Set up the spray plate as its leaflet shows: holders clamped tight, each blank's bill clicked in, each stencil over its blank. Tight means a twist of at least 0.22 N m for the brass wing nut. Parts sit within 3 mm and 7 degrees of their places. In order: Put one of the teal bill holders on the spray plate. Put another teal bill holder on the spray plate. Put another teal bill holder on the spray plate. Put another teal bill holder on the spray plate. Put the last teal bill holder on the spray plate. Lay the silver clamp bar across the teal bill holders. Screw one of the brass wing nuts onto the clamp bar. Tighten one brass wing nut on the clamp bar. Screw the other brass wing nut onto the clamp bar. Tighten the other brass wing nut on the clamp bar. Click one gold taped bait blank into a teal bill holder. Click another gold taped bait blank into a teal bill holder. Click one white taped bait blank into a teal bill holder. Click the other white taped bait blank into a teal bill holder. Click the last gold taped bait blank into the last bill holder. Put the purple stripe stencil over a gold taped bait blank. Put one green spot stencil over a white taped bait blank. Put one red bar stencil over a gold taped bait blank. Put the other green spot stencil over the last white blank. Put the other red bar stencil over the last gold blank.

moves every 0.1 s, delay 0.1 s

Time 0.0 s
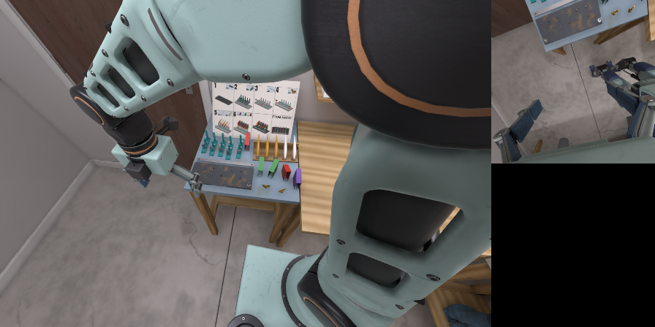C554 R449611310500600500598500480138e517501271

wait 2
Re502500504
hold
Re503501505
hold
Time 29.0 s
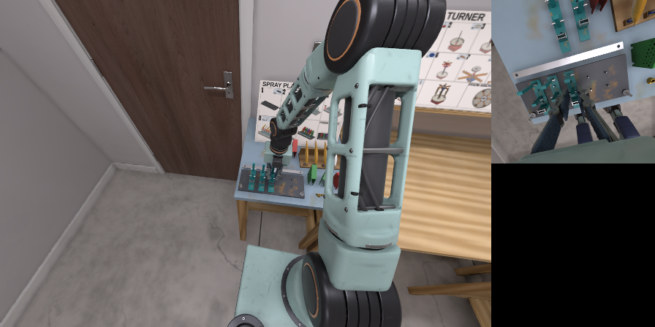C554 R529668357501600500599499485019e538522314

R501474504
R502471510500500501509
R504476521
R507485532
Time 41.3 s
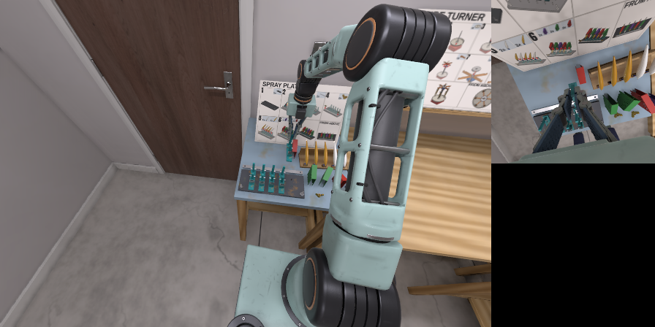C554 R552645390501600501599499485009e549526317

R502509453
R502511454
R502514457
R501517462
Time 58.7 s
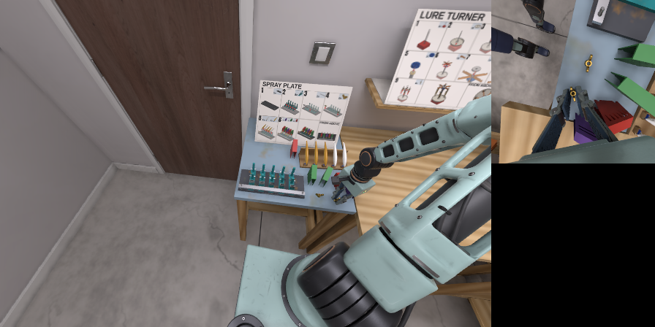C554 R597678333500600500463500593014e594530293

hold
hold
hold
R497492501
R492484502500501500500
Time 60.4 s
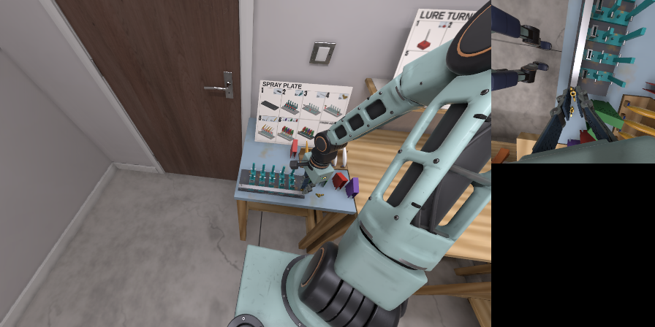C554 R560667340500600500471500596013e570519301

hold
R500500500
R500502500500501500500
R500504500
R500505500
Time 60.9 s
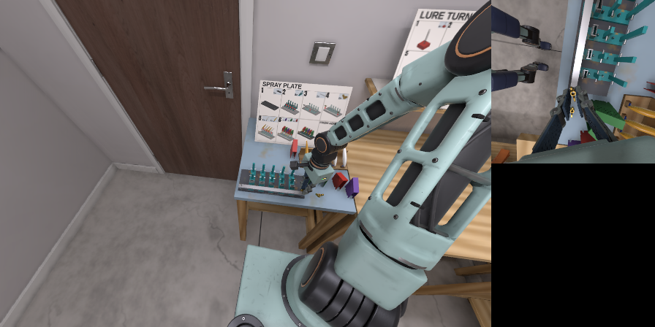C554 R560667340500600500472500596013e570519301

R500505500
R500505500
R500505500
R500505500
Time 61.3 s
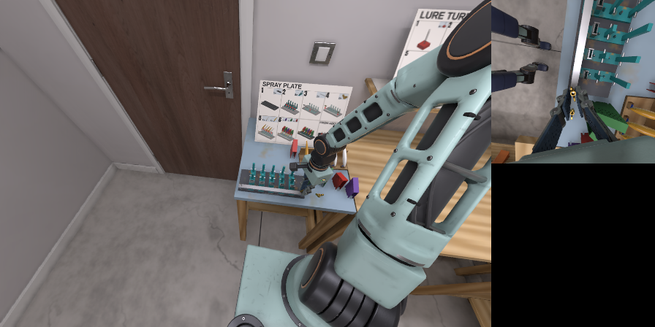C554 R560670340500600500472500596013e570520304

R500505500
hold
hold
R500501500500524500500
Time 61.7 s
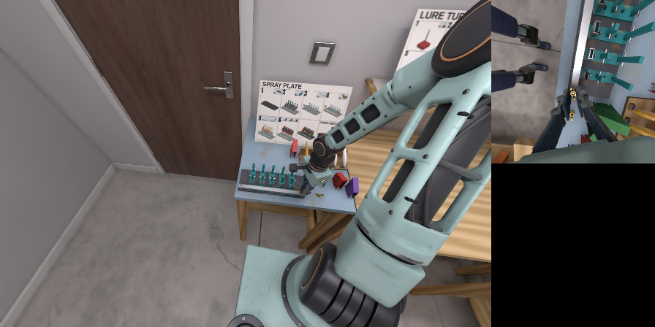C554 R560671340500600500472500596013e570521305

R500501500500548500500
R500501500500557500500
R500501500500558499500
R500501500500558499500
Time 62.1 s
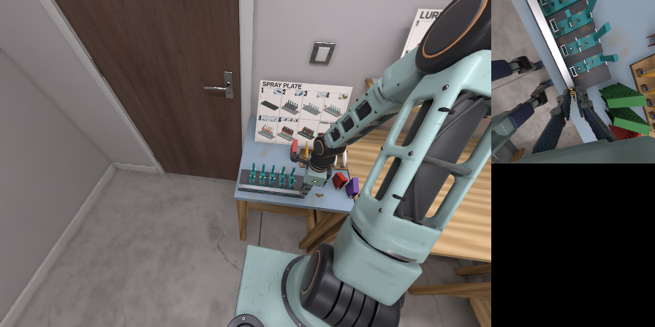C554 R560671340500600500548499588013e562520307

R500501500500558500500
R500501500500557500500
R500502500499557500500
R500502500499558500500
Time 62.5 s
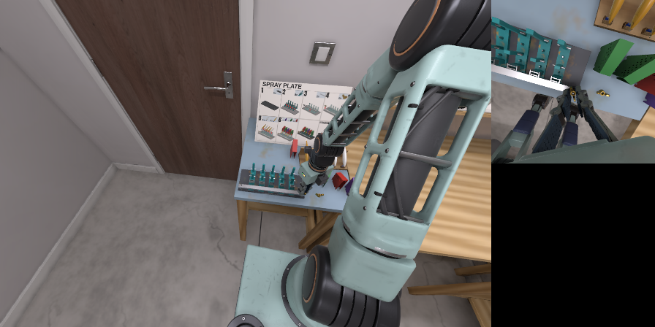C554 R560671340500600500598500520013e555519309

R500502500500558500500
R500502500500558500500
R500502500500557500500
R500502500499558500500
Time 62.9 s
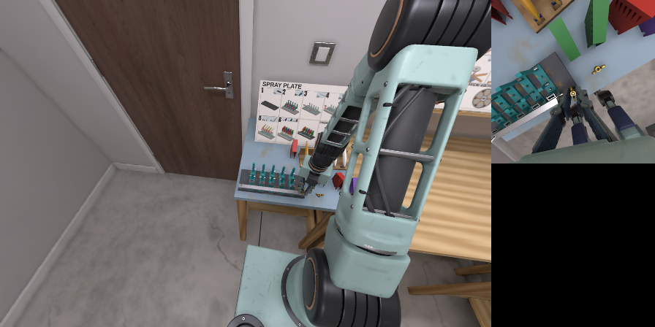C554 R560671340500600500585500447013e549519310

R500502500499558500500
R500502500500558499500
R500502500500555499526
R500502500500539500500
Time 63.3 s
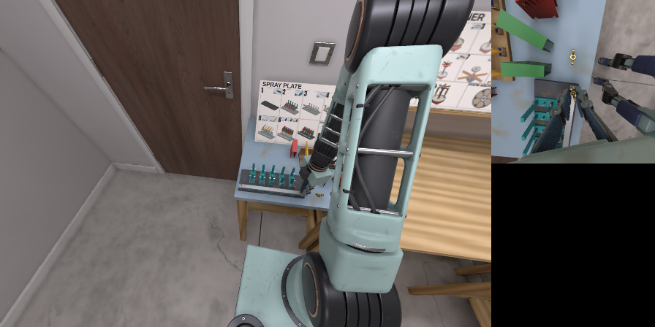C554 R560671340500600500505500400014e540520313

R500502500500517500500
R500500500500484500500
R499499500500456500500
R500500500500443500500
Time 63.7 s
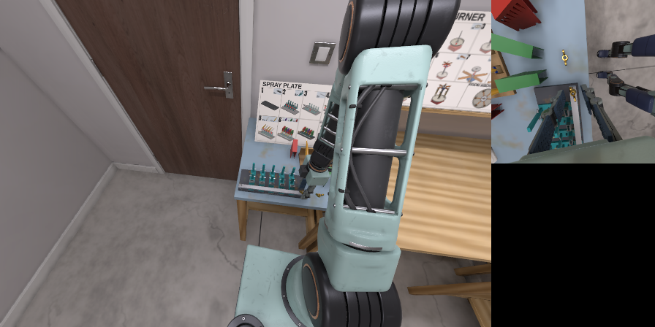C554 R560671340500600500511500401039e540520313

R500500500500441500500
R500500500500441500500
R500500500500441500500
R500500500500441500500
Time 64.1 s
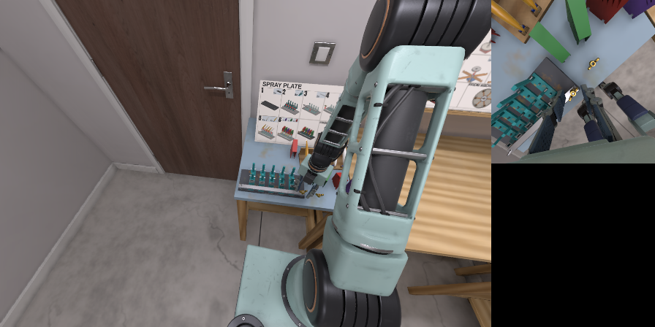C554 R560672340500600499590499457039e549519311

R500500500500442500500
R500500500500442500500
R500500500500442501500
R500500500500441501500
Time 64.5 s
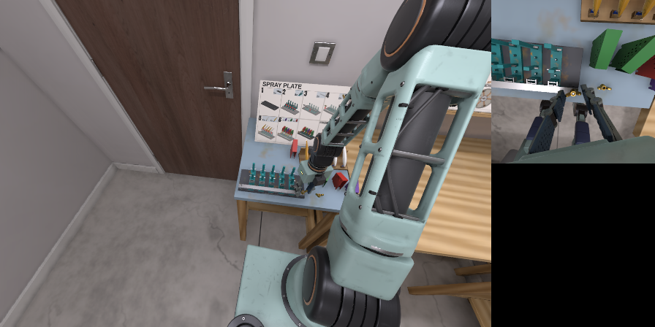C554 R560671340501600500595499533039e554519309

R501500500500442500500
R500500500500442500500
R500500500500446500461
R500500500500468500500
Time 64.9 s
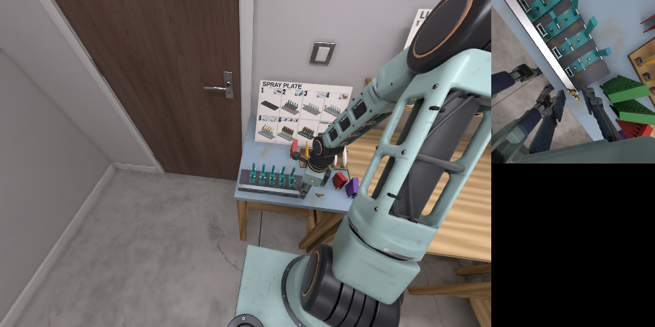C554 R560671340501600500535500594039e562520307

R500500500500495500500
R499500500500525500500
R500500500500547500500
R500501500500556500500
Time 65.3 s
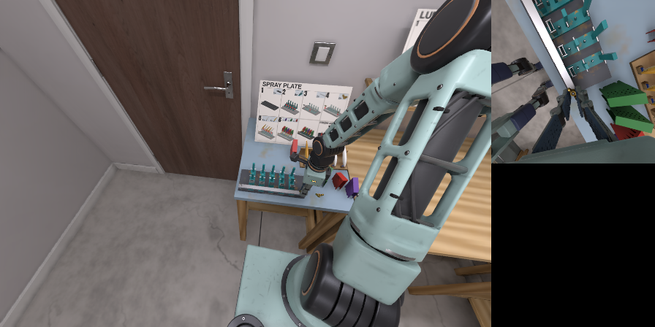C554 R560671340501600500551500586013e561520307

R500501500500556500500
R500501500500557500500
R500501500500557500500
R500501500500557500500
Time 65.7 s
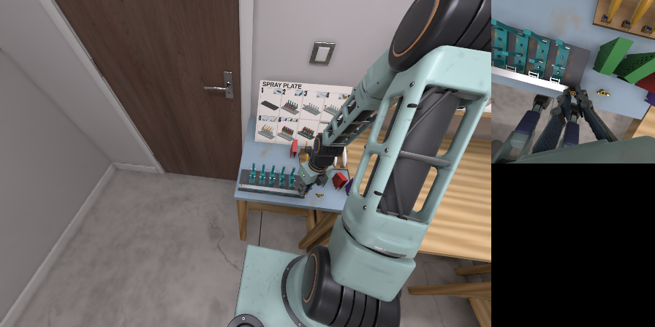C554 R560671340500600500599500517013e555519309

R500501500500556500500
R500501500500556500500
R500501500499557500500
R500501500499557500500
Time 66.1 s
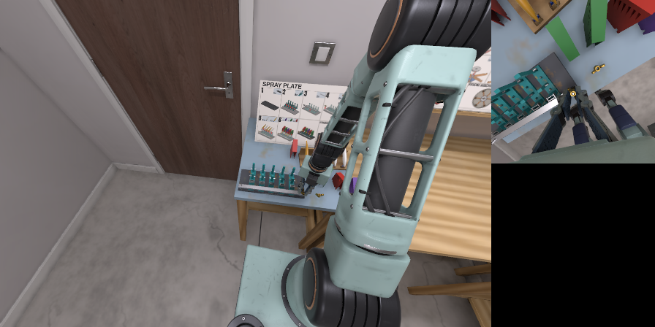C554 R560671340500600500578500437013e548519311

R500501500500557500500
R500501500500557499500
R500501500499553500526
R500501500500538500500
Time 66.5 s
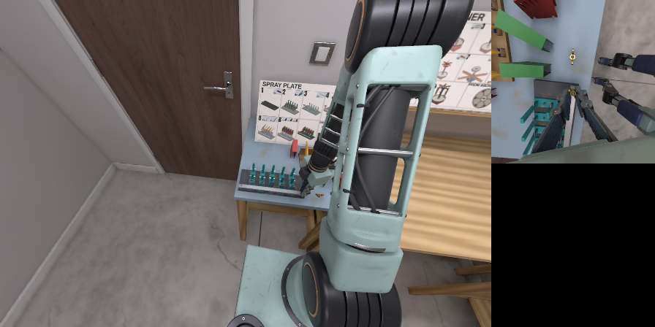C554 R560671340499600500504500400016e541520313

R500500500500517499500
R500500500500484499500
R500500500500455500500
R501500500500443500500
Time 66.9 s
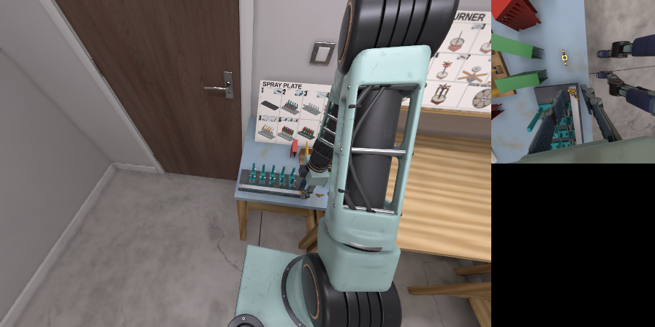C554 R560672340500600500510500400039e540520313

R500500500500440500500
R499500500500440500500
R500500500500441500500
R500500500500441500500
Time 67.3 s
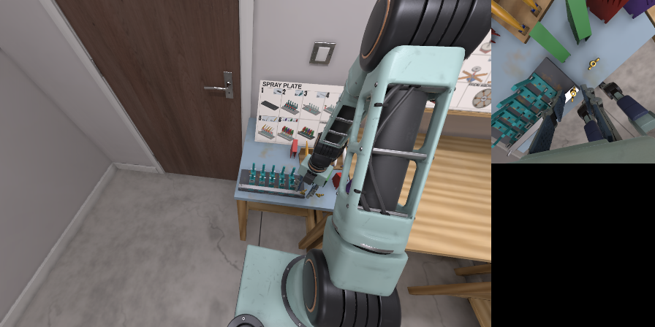C554 R560672340501600500590499457039e549519311

R500500500500442500500
R500500500500442500500
R500500500500442501500
R500500500500442501500
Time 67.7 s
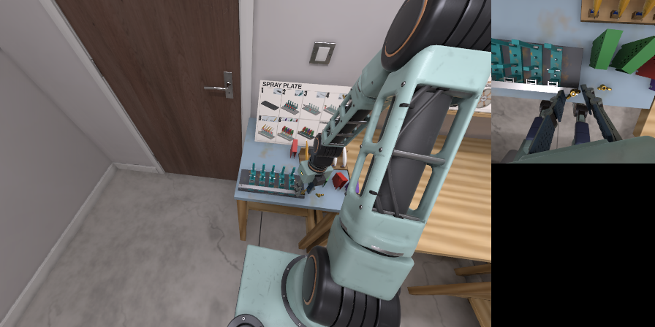C554 R560672340500600500590500543039e557519309

R501500500500441500500
R500500500500441500500
R500500500500446500461
R500500500500468500500
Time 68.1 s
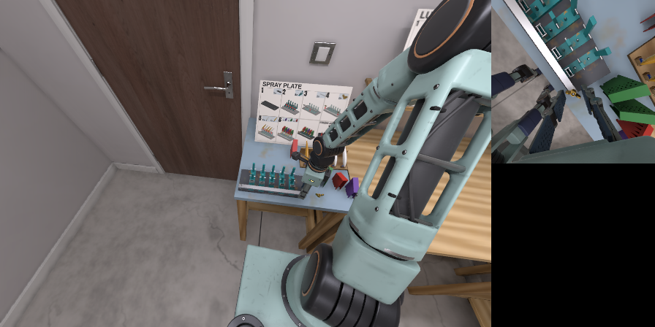C554 R560672340500600500525500597038e564520306

R500500500500495500500
R499500500500525500500
R500500500500547500500
R500500500500556500500
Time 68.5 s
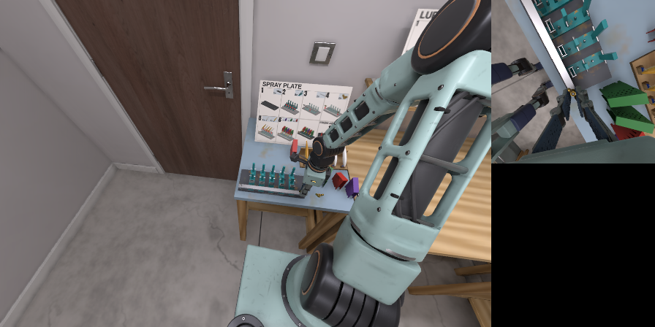C554 R560672340500600500542500591014e564520307

R500500500500557500500
R500500500500557500500
R500500500500556500500
R500500500500556500500
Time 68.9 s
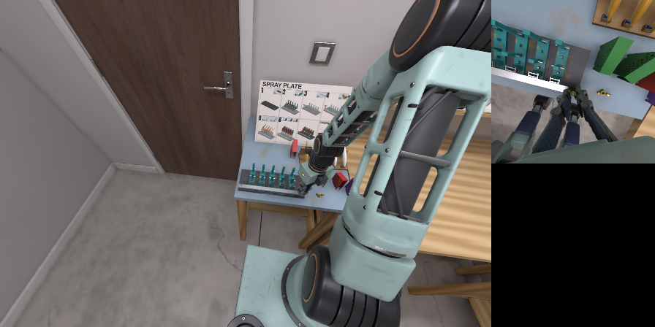C554 R560672340500600500596500528013e557520309

R500500500499557500500
R500500500499557500500
R500500500500557500500
R500500500500556499500
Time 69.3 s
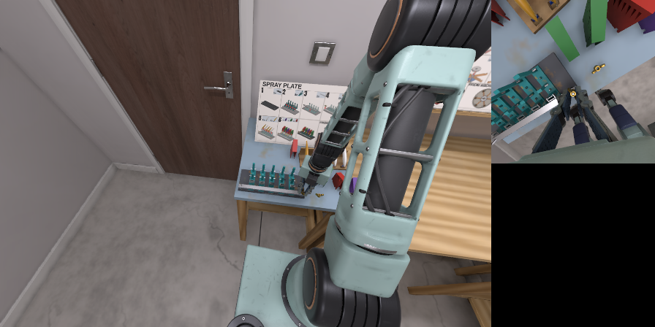C554 R560672340500600500583500445013e550520311

R500500500499556500500
R500500500500556500500
R500500500500552499500
R500500500500532499500
